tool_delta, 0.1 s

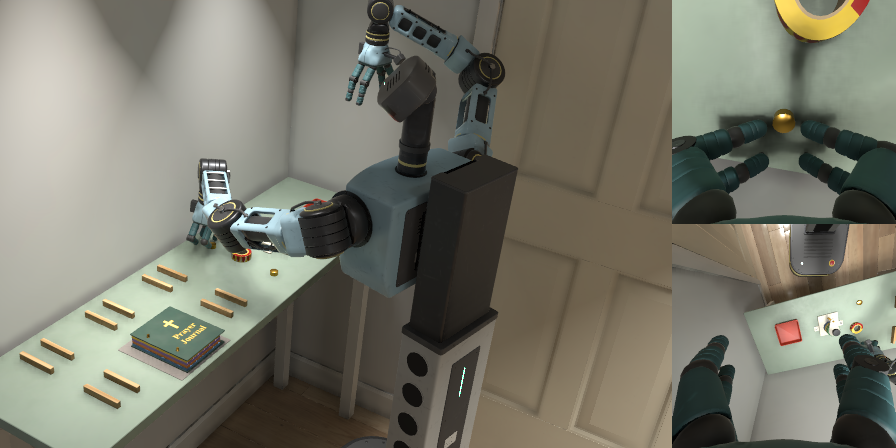R 148 689 1982, 0 100 0, -69 0 -72, 112, tips 19 -66 131, 19 66 131, -19 66 131, -19 -66 131. L -261 1101 1851, -8 100 2, -26 0 -97, 28, tips 19 22 109, 19 -23 109, -19 -22 109, -19 22 109. Base. Camera 1104, 4 48 88, 100 -8 0

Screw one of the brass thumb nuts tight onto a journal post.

R500500500500500500500t500500500i500500500m500500500r500500500 L500500509500500500499t500500500i500500500m500500500r500500500 B500500500
